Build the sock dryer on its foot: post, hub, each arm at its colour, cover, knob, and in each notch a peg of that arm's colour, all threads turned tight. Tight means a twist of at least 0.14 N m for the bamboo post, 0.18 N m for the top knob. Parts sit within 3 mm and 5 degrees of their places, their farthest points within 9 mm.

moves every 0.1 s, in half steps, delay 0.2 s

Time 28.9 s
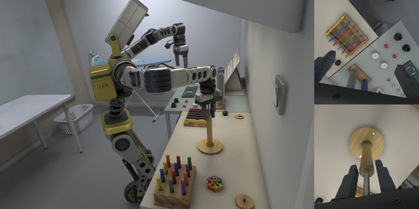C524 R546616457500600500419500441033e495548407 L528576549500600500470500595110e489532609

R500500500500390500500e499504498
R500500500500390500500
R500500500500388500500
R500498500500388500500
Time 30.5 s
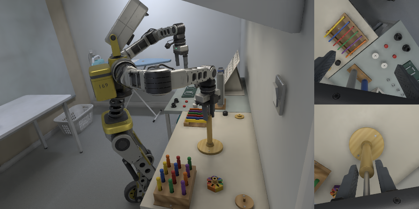C524 R546616457500600500569500573033e495549407 L528576549500600500470500595110e489532609

R500500500498388501500
R500500500500388500500
R500500500500390500500e497506497
R500500500500408500500
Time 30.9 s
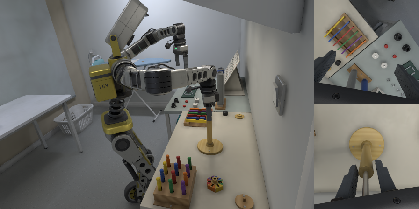C524 R546616457500600500492500600033e495549407 L528576549500600500470500595110e489532609

R500500500500430500500
R500500500500460500500
hold
R500500500500498500500
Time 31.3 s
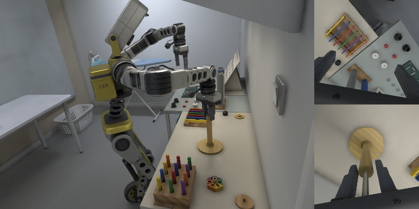C524 R546616457500600500443500582033e495550407 L528576549500600500470500595110e489532609

R500500500500500500467
hold
hold
hold
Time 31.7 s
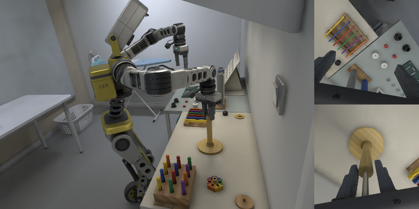C524 R546616457500600500442500581024e495549407 L528576549500600500470500595110e489532609

R498500501501502502500
R498500501501518502500
R498500501500542500500
R498500501500572500500
R498500501500596500500e500500500
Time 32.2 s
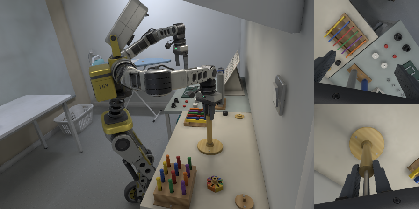C524 R546616457500600500450500587024e495549407 L528576549500600500470500595110e489532609

R498500501500608500500
R498500501500612500500
R500500503500614500500e503502500
R500500503500614500500
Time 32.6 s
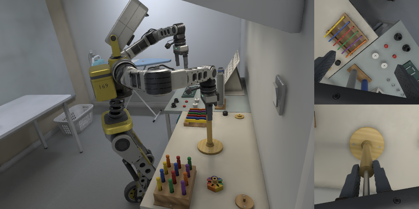C524 R546616457500600500518500598024e495549407 L528576549500600500470500595110e489532609

R498500501500612500500
R498500501500612500500
R500500503500612500500
R500500503500612500500
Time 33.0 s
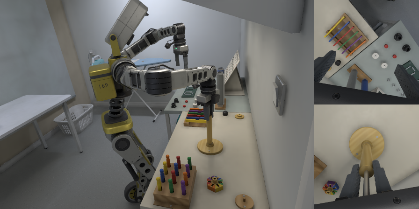C524 R546616457500600500585500552024e496549407 L528576549500600500470500595110e489532609

R500500503500612500500
R500500503499614498500e499504498
R500500503499614498500
R500500503500612500500
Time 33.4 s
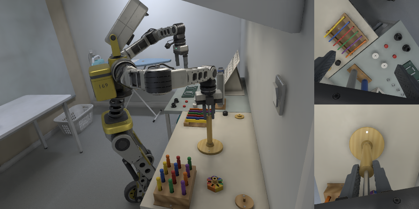C524 R546617457500600500596500472024e496549407 L528576549500600500470500595110e489532609

R500500503500612500500
R501500502500612500500
R501500502499612498500
R500500503499612498500e499502498
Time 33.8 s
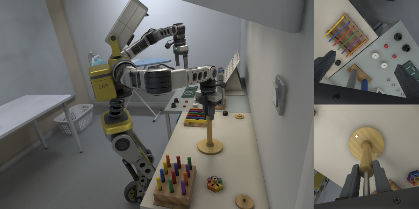C524 R546617457500600500544500410024e496548407 L528576549500600500470500595110e489532609

R501500502500614500500
R501500502500614500500
R501500502499612498500
R501500502500612500500
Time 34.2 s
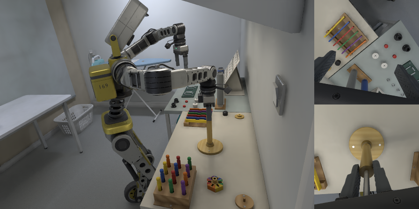C524 R546617457500600500463500407024e496548407 L528576549500600500470500595110e489532609

R501500502500612500500e499500498
R500500500500612500500
R500500500500612500500
R501500502500610500500e500498500
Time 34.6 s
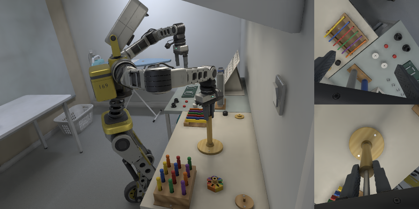C524 R546617457500600500406500465024e495548407 L528576549500600500470500595110e489532609

R501500502500592500500
R500500500500570500500
R498500501500540500500
R498500501500516500500
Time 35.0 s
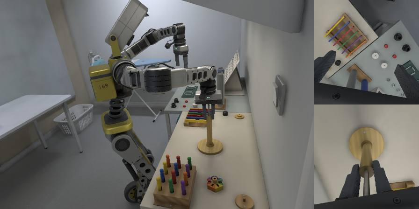C524 R546617457500600500407500537024e495548407 L528576549500600500470500595110e489532609

hold
hold
R500500500500498500510
R500500500500498500509
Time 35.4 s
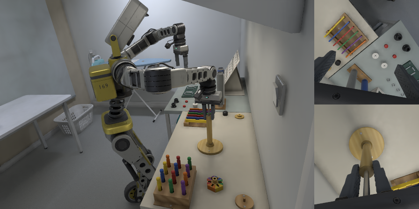C524 R546617457500600500412500548024e495548407 L528576549500600500470500595110e489532609

hold
hold
R500500500500492500500
R500500500500470500500
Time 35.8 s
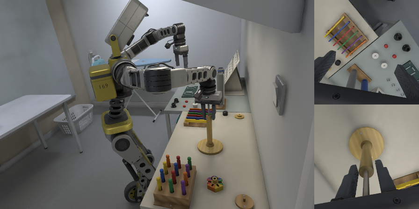C524 R546617457500600500412500548033e495548407 L528576549500600500470500595110e489532609

R500500500500444500500
R501500502500416500500e504506502
R500500500500396500500
R499502498498390501500
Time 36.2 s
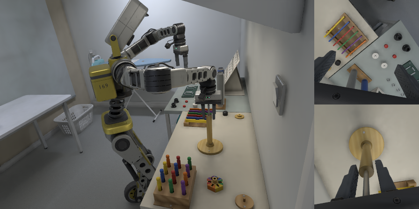C524 R546617457500600500400500510033e496548407 L528576549500600500470500595110e489532609

R500500500500388500500
R501500502500388500500
R500500500500390500500
R500500500500390500500e497504497
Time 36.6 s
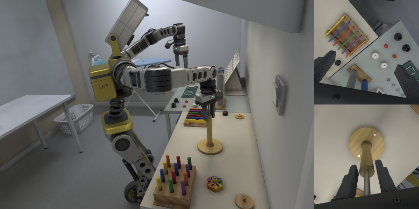C524 R546617457500600500426500433033e496548407 L528576549500600500470500595110e489532609

R500500500500388500500
R500500500500388500500
R500500500500388500500
R500500500500388500500e499506498
